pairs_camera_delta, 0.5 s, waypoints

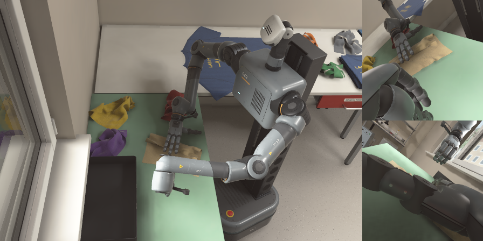R -29 136 1786, -14 92 36, -14 34 -93, 96, tips 124 1 32, 33 143 96, 6 153 101, -22 145 97. L -54 289 1460, -9 72 69, -10 68 -73, 7, tips 17 -35 124, 25 -58 125, 6 -58 124, -14 -59 121. Base. Camera 2133, 8 -69 -72

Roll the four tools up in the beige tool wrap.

R: position x=+4 y=-15 z=+0 rotation rx=-0.3 ry=+0.0 rz=+0.0 thumb thumb_x=+0 thumb_y=-1 thumb_z=+0 index index_x=+0 index_y=+0 index_z=+1 middle middle_x=+0 middle_y=-1 middle_z=+0 ring ring_x=+0 ring_y=+0 ring_z=+0 | L: position x=+0 y=+0 z=+0 rotation rx=-0.1 ry=-0.1 rz=+0.0 thumb thumb_x=+1 thumb_y=+1 thumb_z=+0 index index_x=+0 index_y=-1 index_z=+0 middle middle_x=+0 middle_y=+0 middle_z=+0 ring ring_x=+0 ring_y=+1 ring_z=+0 | base forward=+0 left=+0 turn_left=+0.0
